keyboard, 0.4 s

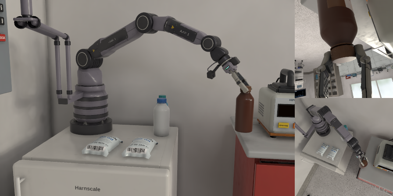R 340 142 1052, 56 75 -37, 55 0 83, 34. Camera 406, 0 17 99, 100 0 0

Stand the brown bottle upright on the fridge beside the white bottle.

> a73 f7 w54 x34
